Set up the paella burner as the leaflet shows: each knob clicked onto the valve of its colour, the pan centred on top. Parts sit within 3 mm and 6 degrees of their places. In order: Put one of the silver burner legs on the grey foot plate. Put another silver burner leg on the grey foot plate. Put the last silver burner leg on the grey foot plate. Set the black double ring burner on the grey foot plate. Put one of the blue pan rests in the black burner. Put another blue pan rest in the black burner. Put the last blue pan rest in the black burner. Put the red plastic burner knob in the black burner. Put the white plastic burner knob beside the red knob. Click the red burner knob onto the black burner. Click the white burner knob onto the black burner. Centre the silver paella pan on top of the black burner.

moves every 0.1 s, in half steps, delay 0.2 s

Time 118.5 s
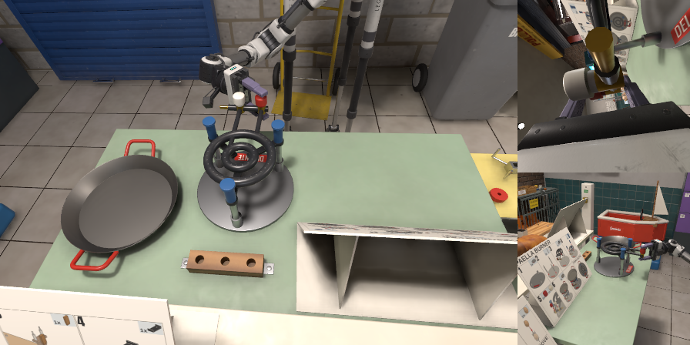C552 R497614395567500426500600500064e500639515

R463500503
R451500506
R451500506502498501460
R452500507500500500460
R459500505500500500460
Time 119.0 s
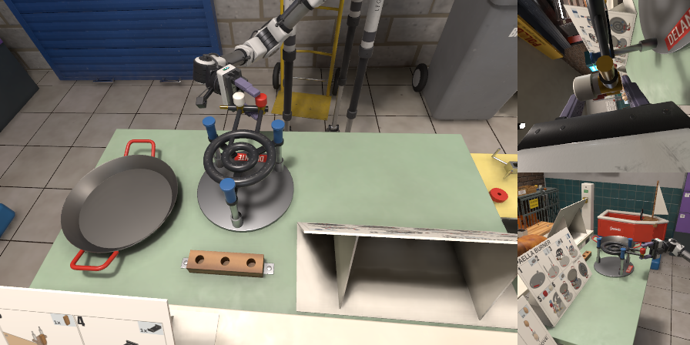C552 R491614396567500426500600500064e498637514

R476500504
R492500501500500500460
R497500500499500502460
R499500502499500502460
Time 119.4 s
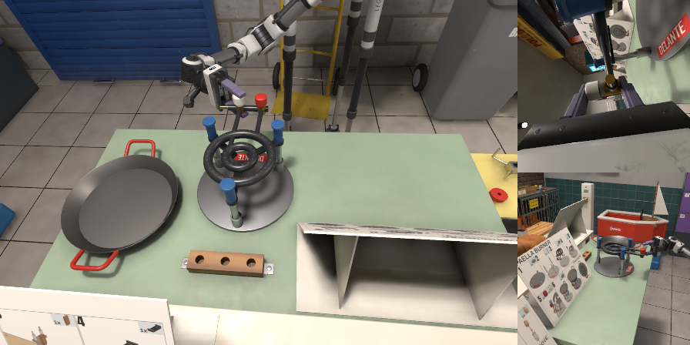C552 R483614397568500427501600500052e494634513

R499500502500500500460
R500500500
hold
hold
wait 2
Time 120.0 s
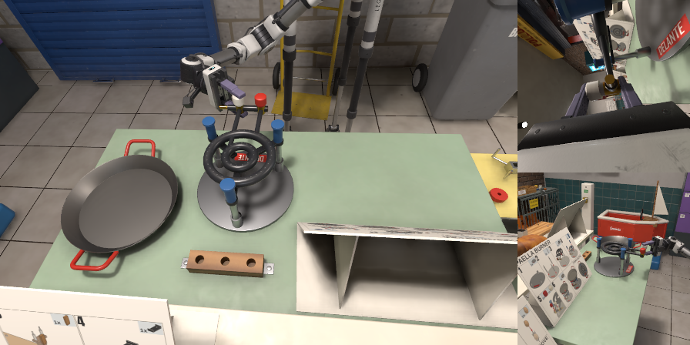C552 R483614397568500427501600500051e494634513

hold
hold
R500500500499502502513
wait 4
R500500500500500500500
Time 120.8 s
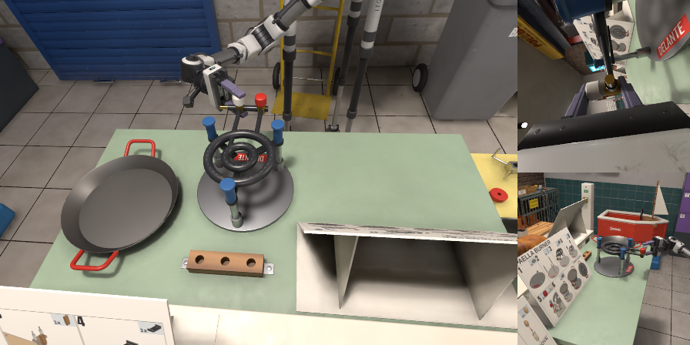C552 R483614397568500426500600500058e494634513

hold
hold
R503500521
R505500544
R503504559499500507500
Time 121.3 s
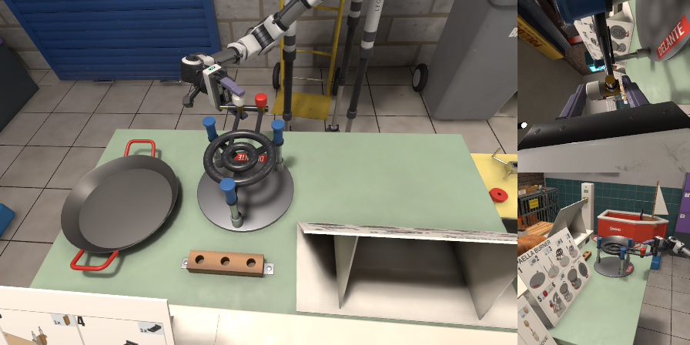C552 R483614397568500426500600500064e494634513

R497510560498500514500
R484518544498502524500
R472526524497502534500
R467530512495502540500
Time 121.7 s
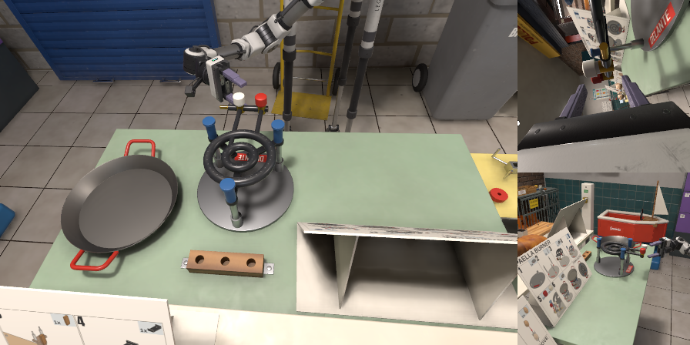C552 R483616409567503426494600499064e498637520

R464532509495500543500
R464532509497500541500
R464530509497500541500
R464530506497498541500
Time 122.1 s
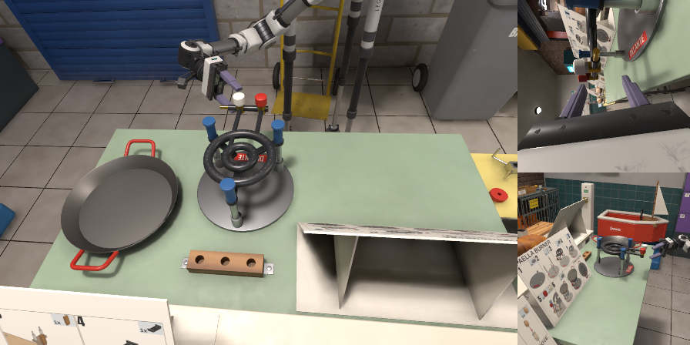C552 R476622411563519425466594496064e496634522

R462528505497498541460
R463524501498496543460
R463522498498496543460
R463518495500494541466
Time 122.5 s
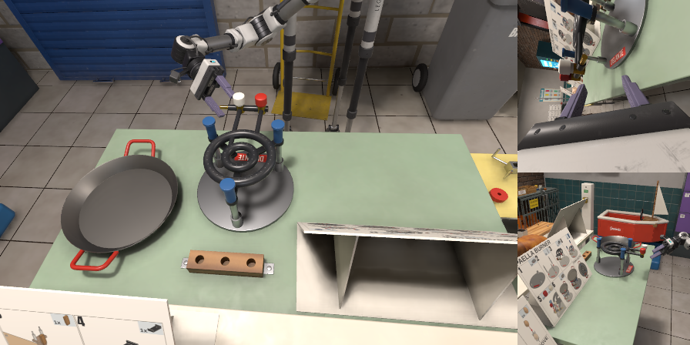C552 R469628412556534424441581493063e493631523

R462518492500494541500
R462514486501494543500
R462512484501492543500
R460508482502490541500
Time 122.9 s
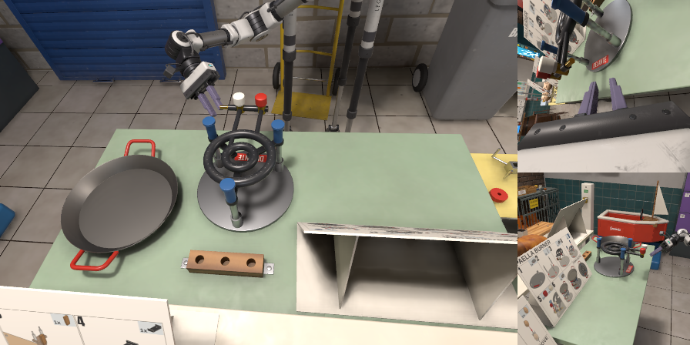C552 R461631411547549426421560490022e489626523

R461506481502490541500
R460506480502490541500
R460504477502490541500
R460504477504488539500
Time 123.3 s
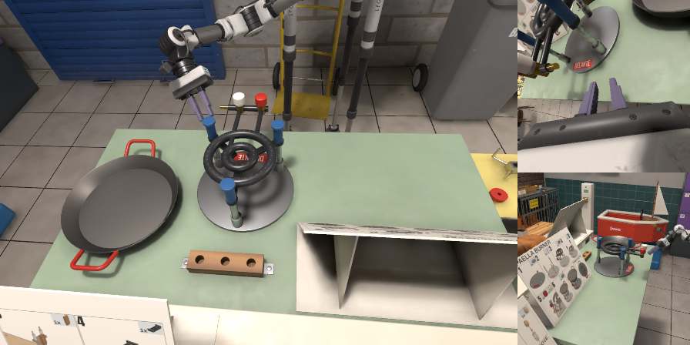C552 R453633407535562430408535485022e485620520

R460504477505488541500
R461504478505486541500
R462504476506486539500
R464502475508486538500
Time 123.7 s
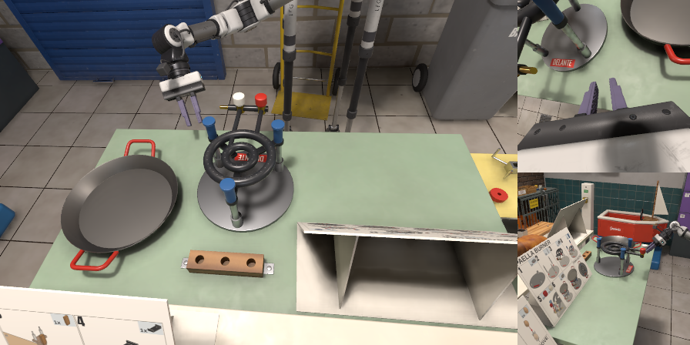C552 R445634402522571434403509477022e480614516

R465502473509486539500
R468502473511484540500
R473502470511484540500
R476500470511484537500
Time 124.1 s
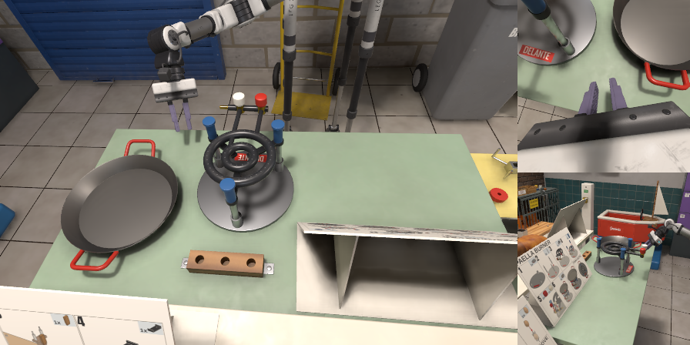C552 R438634396507580440408482465022e476606510

R479502469512484536500
R481500466513484537500
R484500463513484537500
R487500463515482536500
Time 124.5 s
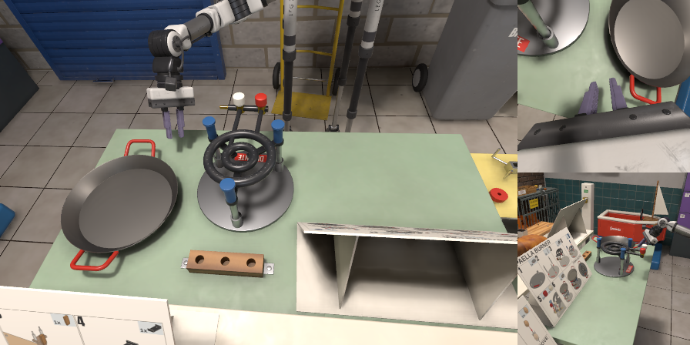C552 R434634391494584446418465455022e474601505

R489502463517482535500
R491500464517484532500
R493498465514486530500
R493498474512488523500
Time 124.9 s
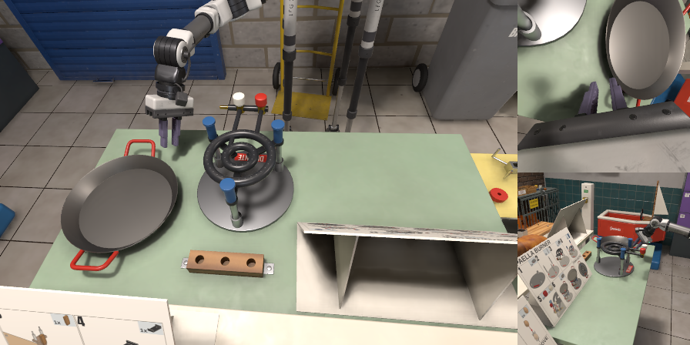C552 R431635383478586453436452441022e472595497

R498498480509490518500
R498500490505496509500
hold
hold
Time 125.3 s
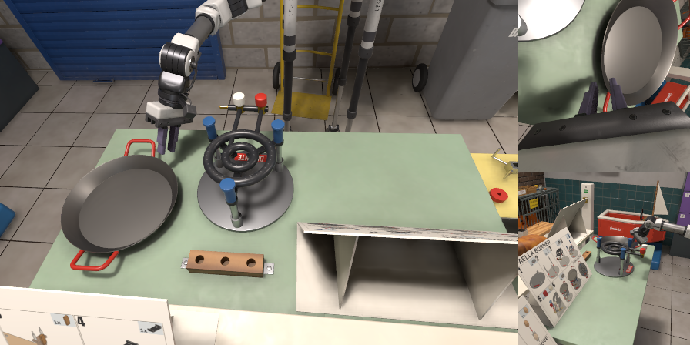C552 R430634378469585458448448432022e472590490

hold
hold
R491516495
R483534489
R480546483
